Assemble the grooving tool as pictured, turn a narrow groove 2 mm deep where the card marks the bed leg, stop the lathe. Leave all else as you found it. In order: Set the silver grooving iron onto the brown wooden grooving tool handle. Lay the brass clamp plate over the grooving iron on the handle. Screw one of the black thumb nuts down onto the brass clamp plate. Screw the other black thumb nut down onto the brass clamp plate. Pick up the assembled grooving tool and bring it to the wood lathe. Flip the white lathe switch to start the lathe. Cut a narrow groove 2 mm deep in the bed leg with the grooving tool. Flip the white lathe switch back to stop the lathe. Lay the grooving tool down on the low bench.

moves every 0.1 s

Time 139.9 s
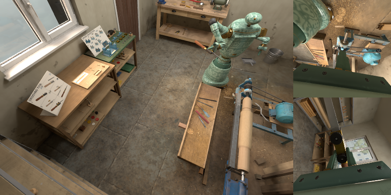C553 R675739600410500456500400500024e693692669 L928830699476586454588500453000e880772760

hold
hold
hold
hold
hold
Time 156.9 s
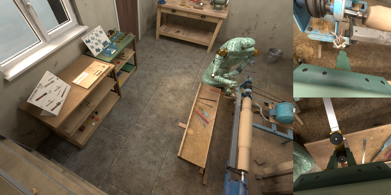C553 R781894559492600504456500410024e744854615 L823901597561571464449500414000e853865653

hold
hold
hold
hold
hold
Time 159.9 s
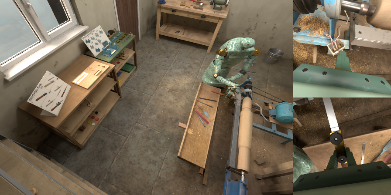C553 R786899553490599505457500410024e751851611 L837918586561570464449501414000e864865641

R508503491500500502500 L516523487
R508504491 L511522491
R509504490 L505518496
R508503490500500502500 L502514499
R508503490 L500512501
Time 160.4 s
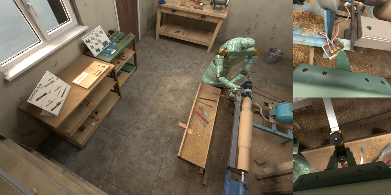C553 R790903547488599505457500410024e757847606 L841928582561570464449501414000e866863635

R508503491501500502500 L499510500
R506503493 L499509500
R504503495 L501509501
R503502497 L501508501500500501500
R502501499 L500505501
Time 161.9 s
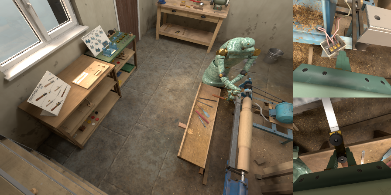C553 R793909544488599506457500410024e763843603 L841933582561570464449501414000e864862634

R501496499 L499499501
R503496499 L497495502
R504496499 L494487504
R503496499 L492479505
R503497499 L489473507e501503507
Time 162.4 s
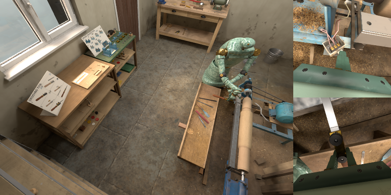C553 R794909544488599506457500410024e765842602 L838927583560571464449500414000e865863636

R503497499 L485470510
R504496499 L481468512
R503496499 L479467513
R504496498 L480467514
R505496498 L481469513
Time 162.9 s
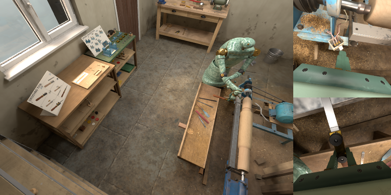C553 R795909543487599506458500409024e767840601 L828910590560571464449500414000e859865644

R506496498 L485475510
R507497499 L490483507
L495492504
hold
hold
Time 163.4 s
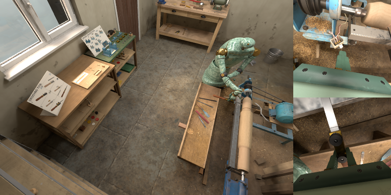C553 R795909543486599506457500410024e768840601 L824905592560571464449500414000e854864648

hold
R507496499
hold
L501499500
hold
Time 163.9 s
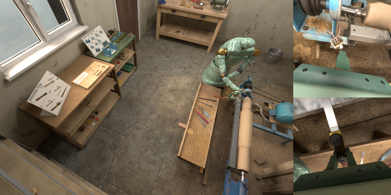C553 R795909543486599506457500410024e768840601 L824904592560571464449500414000e854864648

hold
L500499500
hold
hold
hold
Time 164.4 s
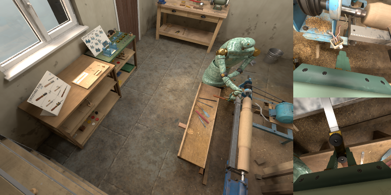C553 R795909543486599506457500410024e768840601 L824904592561571464449500414000e854864648

hold
hold
R505496499
R504496500
hold
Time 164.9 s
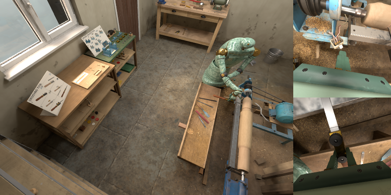C553 R795910543486599506457500410024e768840601 L824904592561571464449500414000e854864648

hold
hold
hold
hold
hold
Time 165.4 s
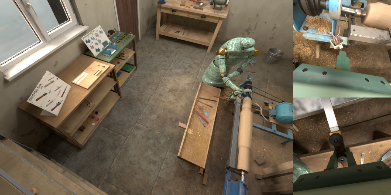C553 R795910543486599506457500410024e768840601 L824904592561571464449500414000e854864648

hold
hold
hold
hold
R504496500 L503509499
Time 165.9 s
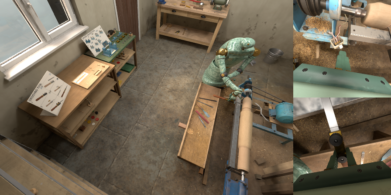C553 R795910543486599506457500410024e768840601 L824905592560571464449500414000e854864648

L506519497
R499496502 L510530495
R494496504 L512538495e513497480
R490497505 L513542494
R491497504 L512541493
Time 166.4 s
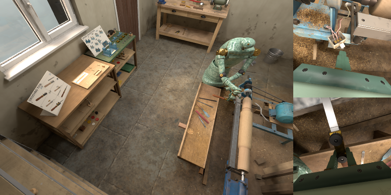C553 R793909544488599506457500410024e765842602 L830924589561570464449500414000e859863640

R495497503 L511536495
L509530496
L506524497
L503520498
L503516498
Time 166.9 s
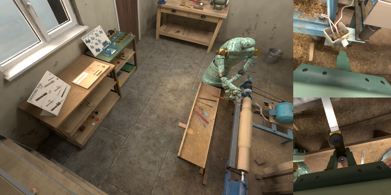C553 R792909544488599506457500410024e763843603 L834938587561570464449500414000e855860635

L504511498
L506505497
L508501496
L508500496
L505499497
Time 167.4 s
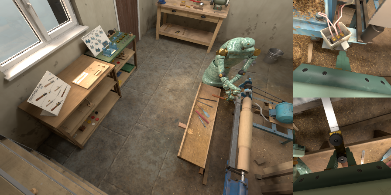C553 R792909544488599506457500410024e763843603 L837941585561571464449500414000e855859634

L503499498
hold
L502497499
L502495499
L502493499
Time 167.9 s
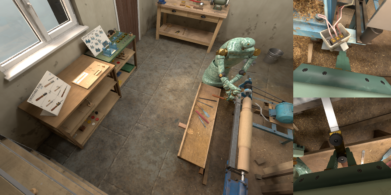C553 R792909544488599506457500410024e763843603 L838940584561571464449500414000e857860634

L501492500
L500490501
L502490500
L502492500
L501495500
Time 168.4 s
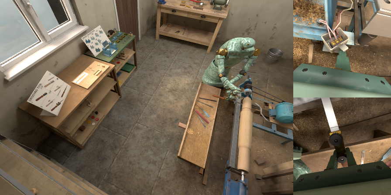C553 R792909544488599506457500410024e763843603 L838936584560571464449500414000e860861634

L499498502
L497500503
L493500505
L489499507
L487494508
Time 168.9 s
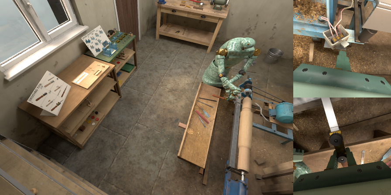C553 R792910544488599506457500410024e763843603 L834936587561571464449500414000e857861635

L487487508e497501503
L486478508e502503504
L488471507e503504508
L490465506
L491461506
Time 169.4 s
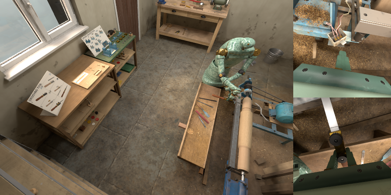C553 R792909544488599506457500410024e763843603 L828922590560571464449500414000e858863639

L492460506
L493461505
L494467504
L496476503
L498487502
